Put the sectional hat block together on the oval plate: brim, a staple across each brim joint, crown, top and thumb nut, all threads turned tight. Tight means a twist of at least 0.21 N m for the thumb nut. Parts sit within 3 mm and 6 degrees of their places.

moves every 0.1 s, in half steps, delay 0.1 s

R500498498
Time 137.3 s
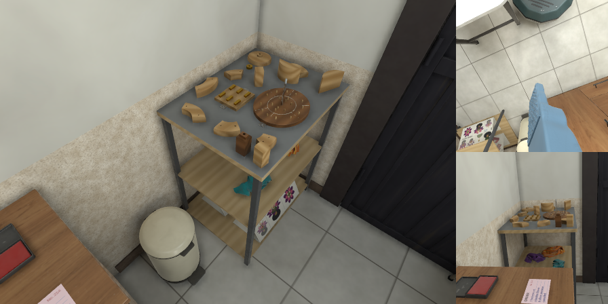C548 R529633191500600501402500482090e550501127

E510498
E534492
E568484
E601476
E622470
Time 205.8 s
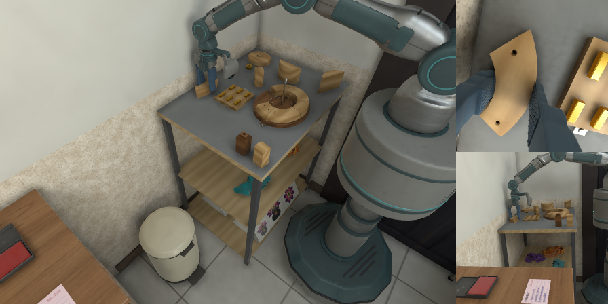C548 R483672496503600497579496439047e553562454

hold
hold
R504470499500502500500
R509444498500510500500
R528432491500544500500
R551444484500582500500
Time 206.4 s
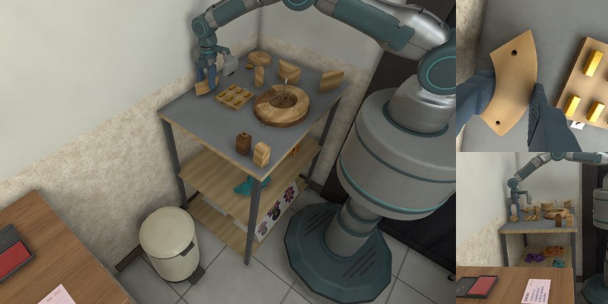C548 R483667496503600497577496436046e553558453

R562460480500604500500
R563474480498608499500
R563486480498610499500
R564490481498610500500
R564492479498610500500
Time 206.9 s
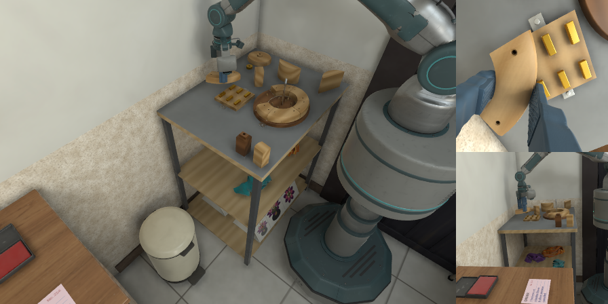C548 R497658491499600496502496400046e562538452

R563494478500610498500
R563496479499610498500
R565496482500610500500
R564496482500610500500
R564496481500610500500
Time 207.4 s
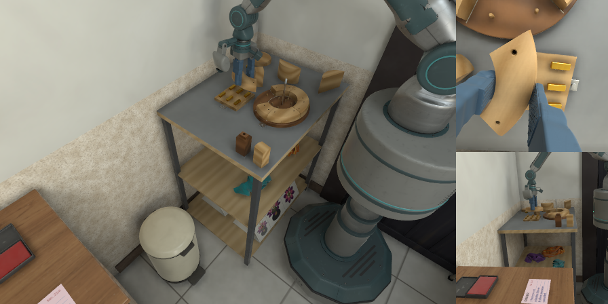C548 R513658486495600497417494444046e570525450

R562498481500608500500
R563498482500604498500
R554500485500588498500
R541500489500568500500
R523500494500538500500
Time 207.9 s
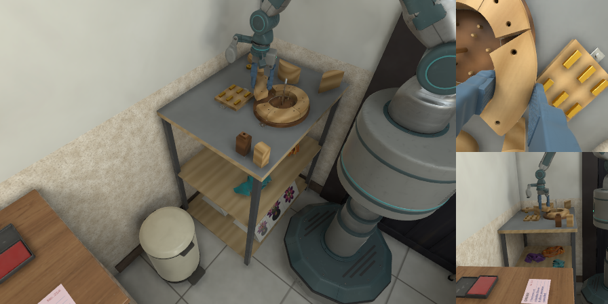C548 R528658482494600502406494532046e577517447

R510496498
R504496498501502497500
hold
R502498499500500500500
hold
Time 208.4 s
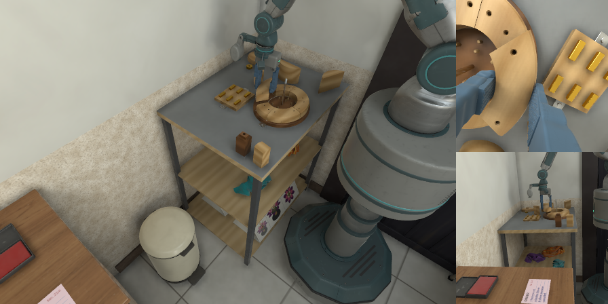C548 R531658481495600503412494548046e578516446

hold
R502510499
R499524498
R503530496
R507524496
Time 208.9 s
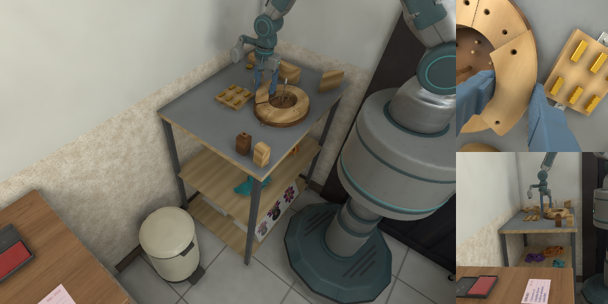C548 R531661481495600503412494548046e576518447

R508516498
R506512499
R502516499
R502518499
R502512499
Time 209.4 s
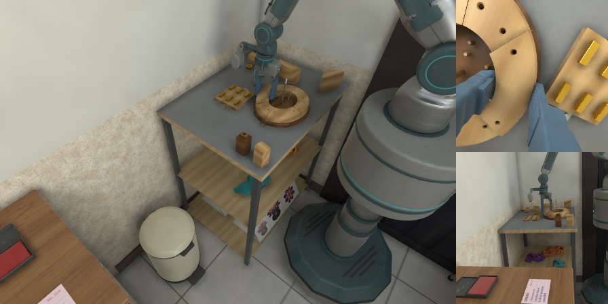C548 R531667481495600503412494548046e574521449

hold
hold
R503500501500500500510
R501496502500500500508
hold
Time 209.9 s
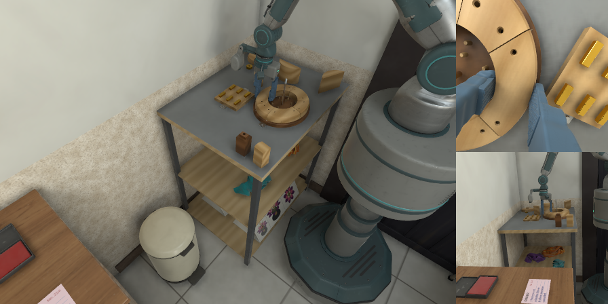C548 R531668481495600503412494548047e573522450

hold
hold
hold
hold
R502466499
R499436498501496502500
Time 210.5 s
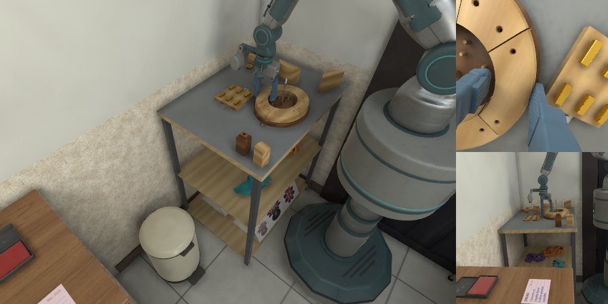C548 R531668481495600503412495548055e573522450

R490426494501470502500
R479444491501440502488
R456468489500412504500
R436488490500396506500
R407498495499394506500
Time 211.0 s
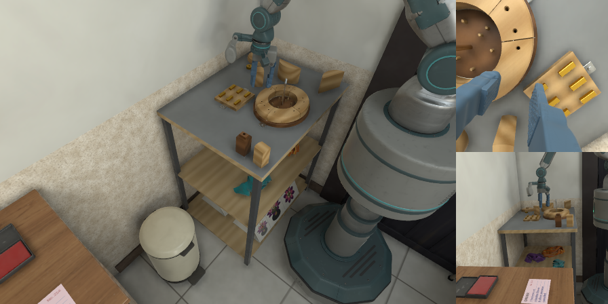C548 R526655479493600501401492512043e578515445

R385502503498398506500
R375512509496408505500
R384526511497422505500
R415544509498446503500
R452552505500470503500
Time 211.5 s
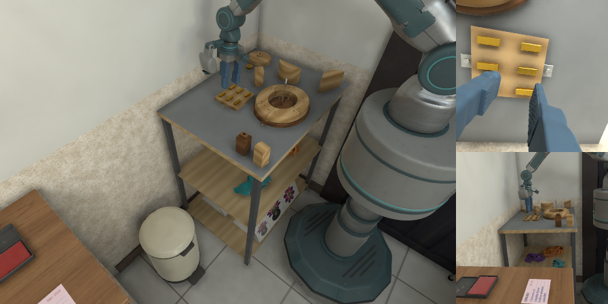C548 R495659481492599492430488430042e564530447

R483536502500488503500
hold
hold
R503496500
R503500500
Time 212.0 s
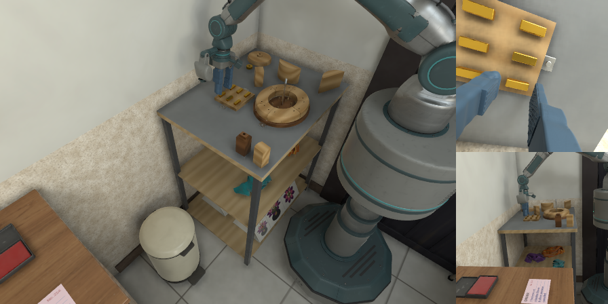C548 R491665481492599491436488424043e559540449

R503510500
R504520502
R505524503
R505522503
R506512501
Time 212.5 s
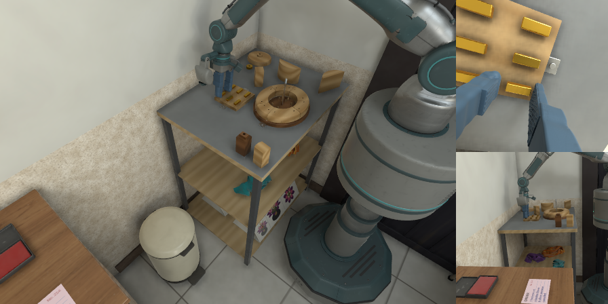C548 R491669482492599491436488424043e558542450

hold
hold
R503496500501500502481
hold
hold
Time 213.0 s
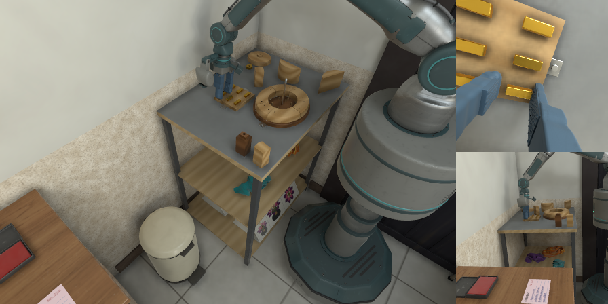C548 R492671482491599491436488424035e558543450

hold
hold
hold
R502474499
R507452496500496500500
R530434483500476500500
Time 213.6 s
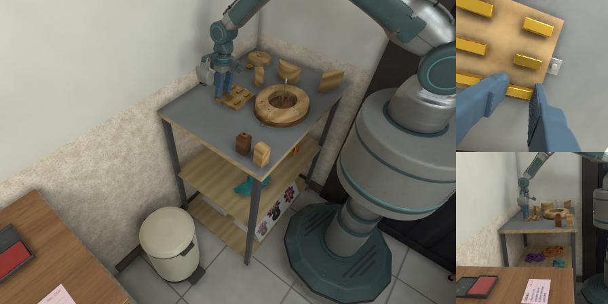C548 R491668482491599492436488424032e558542450

R558438466499452498500
R581450452499432498500
R596470443499418498500
R602486438499412498500
R604492438500410498500
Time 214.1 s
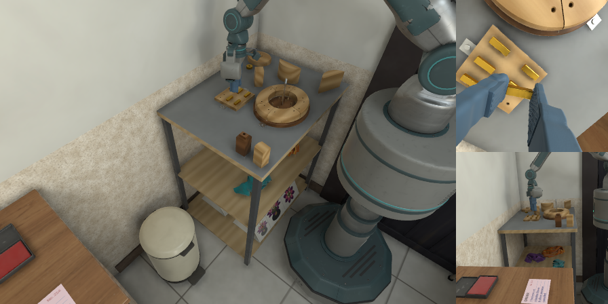C548 R509656471496599489484488402032e567525445

R605496438500410498500
R605498438500410498500
R602502439500412498500
R596506443499416497500
R579510453499432497500
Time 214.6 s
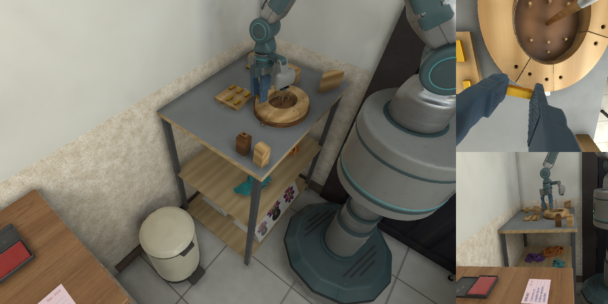C548 R535657455505599491559490420032e575513437

R557512467500450497500
R532510481500472500500
R513502494500490500500
R504498499
hold
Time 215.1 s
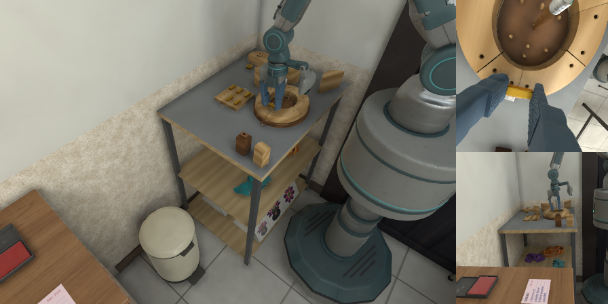C548 R545659450509599493580489442032e577510434

hold
hold
R503504500
R503510500498500501500
R503514500
R503514500
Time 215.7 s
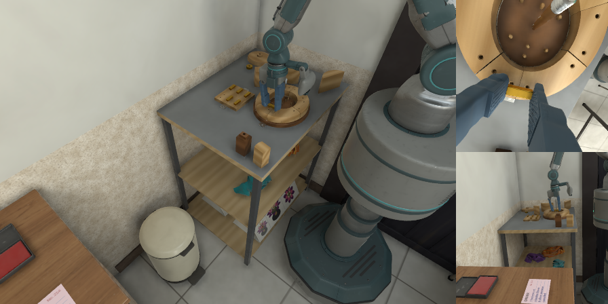C548 R545660450509599493580489441032e576511435

R503514498
R503514498
hold
R503502500
hold
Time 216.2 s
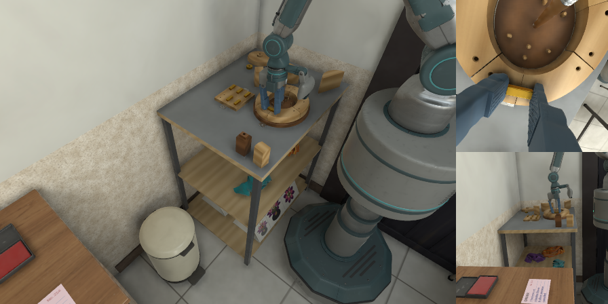C548 R545664450508599493580489442032e574513436

hold
R503498500500500500510
R504496499500500500506
hold
hold
hold
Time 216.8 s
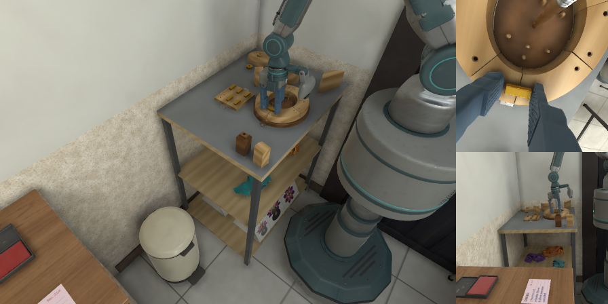C548 R545664450508599493580489442039e574513436

hold
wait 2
R502468499
R498442504500494500500
R473438524500466500500
R445458550500434500504
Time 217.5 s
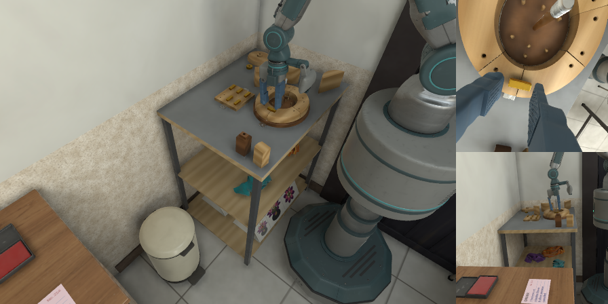C548 R544656450509599493583489445038e578509434

R419478571500410500500
R408492581502398499500
R403500583502394500500
R404506583502392500500
R408522580502396502500
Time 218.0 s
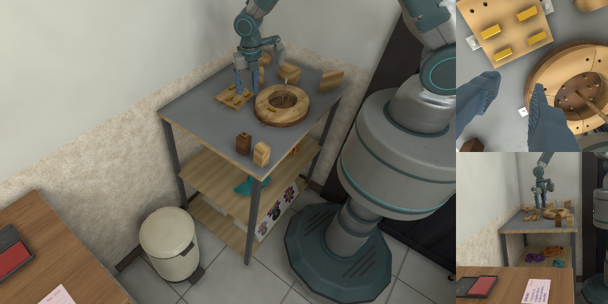C548 R522653469512599502596488525043e571516437

R415538573501406503500
R441552551503434502500
R467554527503462503500
R488536508501484504500
hold
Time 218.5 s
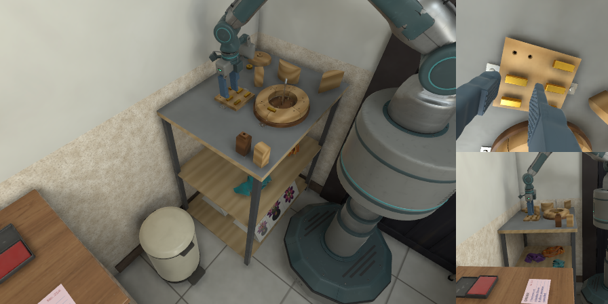C548 R506664483508599509564488576043e561532444

hold
hold
R502512499
R502524499
R502530499
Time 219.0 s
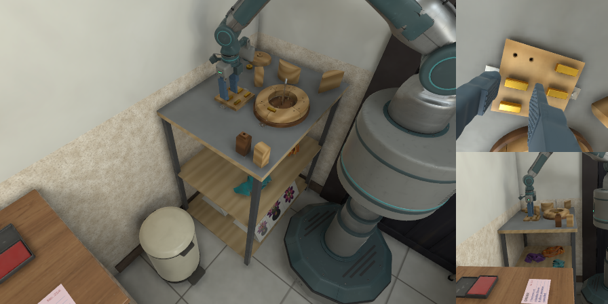C548 R505665483507599509564488576043e560534444

R500522497
R502514496
R502502499
R503498500502500499481
hold
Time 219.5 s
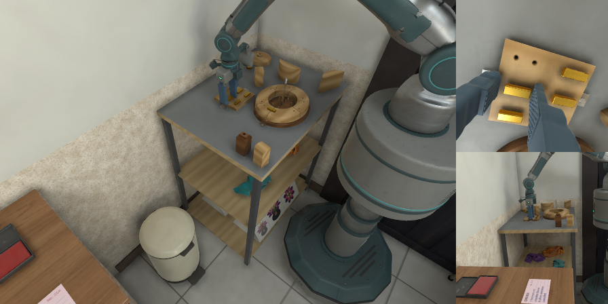C548 R505671482507599509564489576043e558537445

hold
hold
hold
hold
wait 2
R504474502
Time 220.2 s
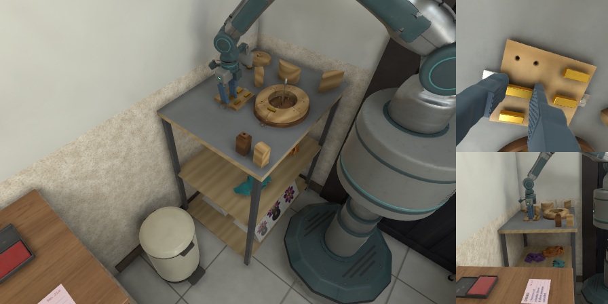C548 R505671482507599510564488576033e558538445

R510448502500504500500
R537430504501520502500
R568432503500540500500
R598450503500560500500
R615470505499574499500
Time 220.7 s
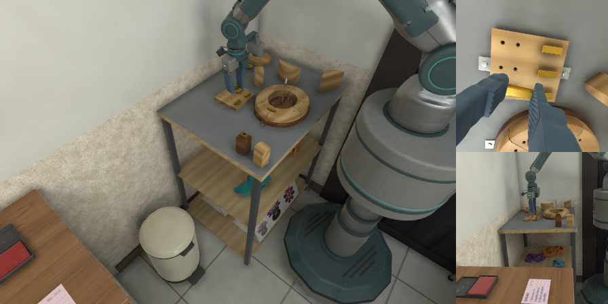C548 R514658483508599509577488562033e565527444

R623488504498578499500
R624492504498578499500
R626496504499580497500
R624498503498580498500
R622502503500578498500
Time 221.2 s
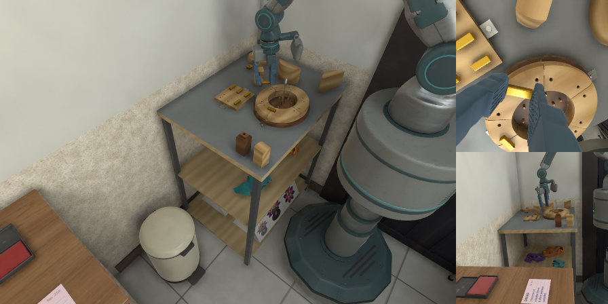C548 R545656484511599500599489497033e579515448

R617504503500574500500
R597510504500560500500
R570512503499544498500
R536510500499524498500
R512502497
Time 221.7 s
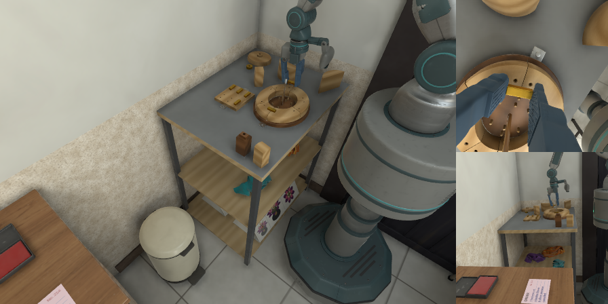C548 R569659485509599494584489446033e592511454

hold
hold
R502498499
hold
R502500499
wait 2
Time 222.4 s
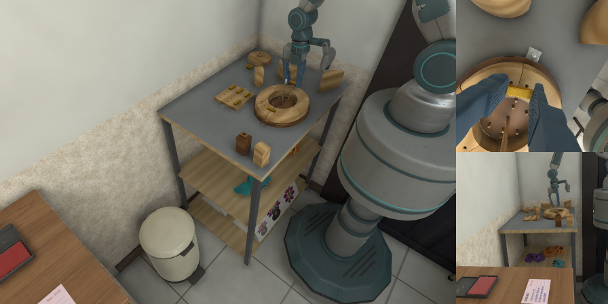C548 R570659485509599494583489446033e592511455

hold
R500506500
R500512500
R502516499
R502514499502500499500
R501514497
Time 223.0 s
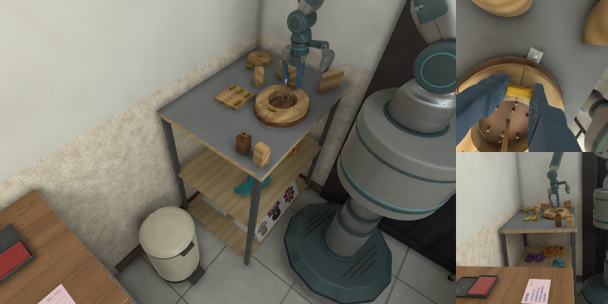C548 R569661485509599494583489446033e591513456

R501514497
R502508499
hold
hold
R502500499500500500510
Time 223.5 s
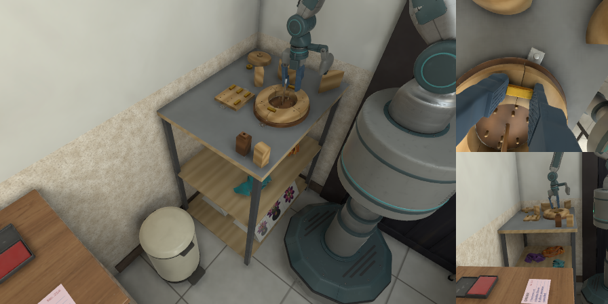C548 R569664485509599494583489446032e590514457

R503498498500500500506
hold
hold
hold
hold
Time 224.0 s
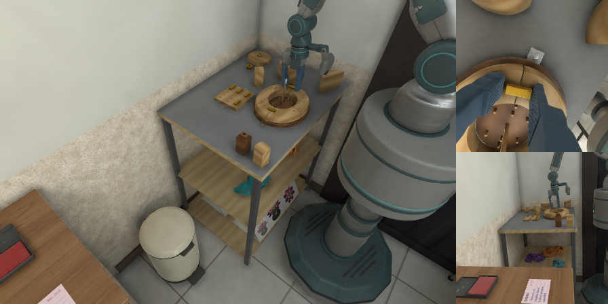C548 R570664485509599495583490445038e590514457

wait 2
R502468499
R496440500500506500500
R454438506500534500500
R408460510499566498504
R376482513499586498500
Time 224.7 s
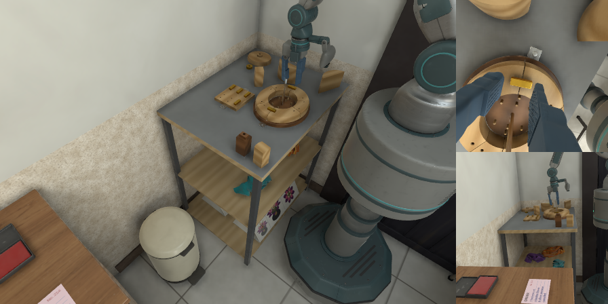C548 R566655485508599494578490438039e593509453

R369494515500592500500
R369498514499594502500
R370498514499594502500
R371500516499594502500
R372504517500594504500
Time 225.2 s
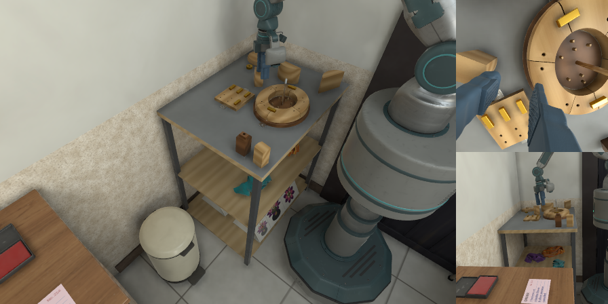C548 R533653490502599488509488401043e580519454

R375518516500590504500
R386536515501582504500
R420554510502558504500
R457558507502532503500
R488538504502512503500
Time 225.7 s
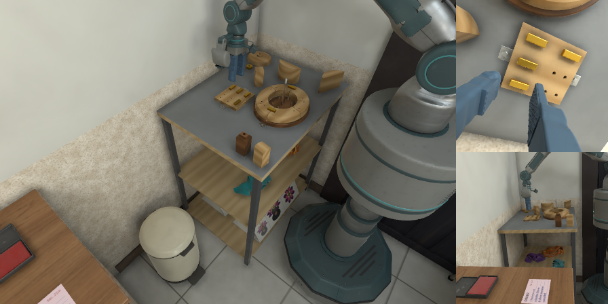C548 R504660493493599490441488420043e567535455

hold
R503498500
hold
R503502500
R503510500
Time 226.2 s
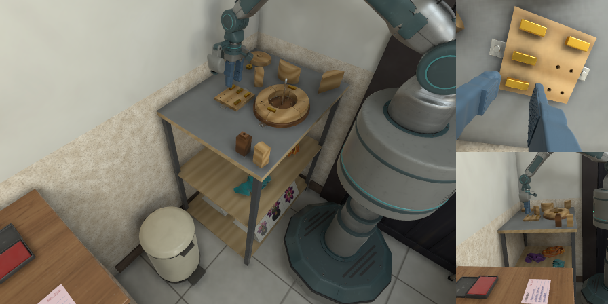C548 R502665494492599491437488423043e565538456

R506522501498502501500
R506526501
R505522503
R504510502
hold
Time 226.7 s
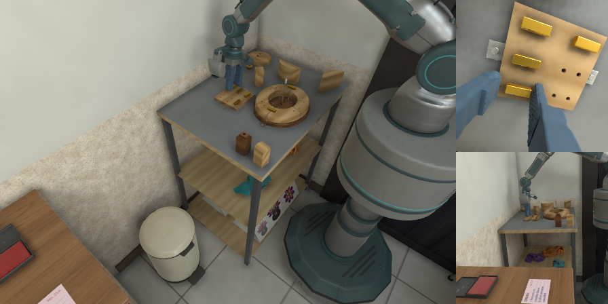C548 R502670494491599491436487424043e564542458

hold
R502498499500498500481
hold
R503498500500500500500
hold
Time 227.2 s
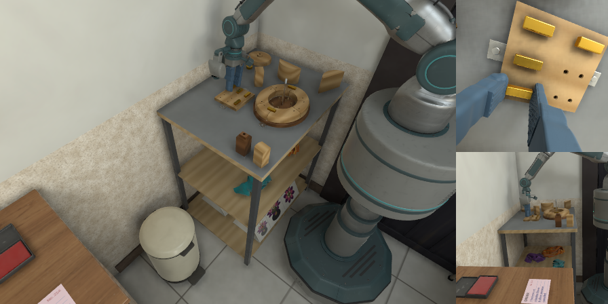C548 R502671494491599491437487424033e564542458

hold
hold
R504470499
R510442497500502500500
R538416492501514502500
R571416485500526500500
